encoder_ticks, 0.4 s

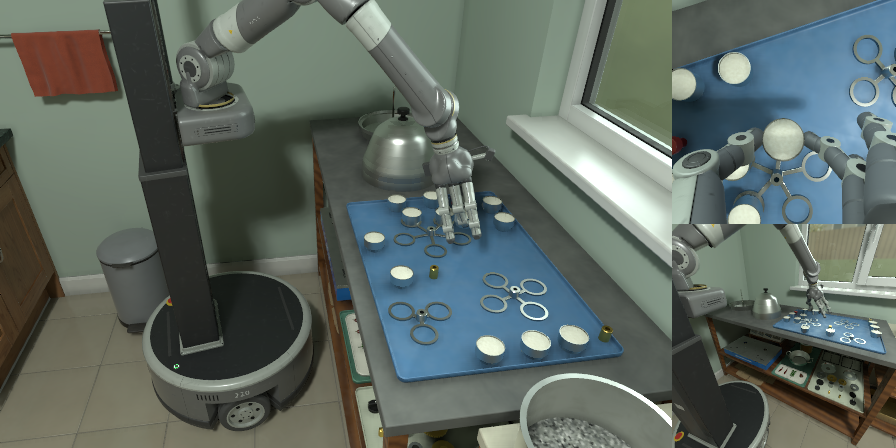R joints 44 50 2 86 -3 28 69, 601 -473 867, 29 -19 -94, -53 -84 0, 46, tips 0 -37 176, 30 97 176, 0 33 178, -30 97 176. Torso joints 780. Base. Camera -8 -1380 1508, 25 81 -54, 95 -30 -2
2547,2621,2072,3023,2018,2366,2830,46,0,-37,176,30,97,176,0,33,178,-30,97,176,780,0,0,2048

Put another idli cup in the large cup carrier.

2569,2630,2095,3029,2020,2353,2798,31,0,-26,173,30,97,176,0,18,174,-30,97,176,780,0,0,2048
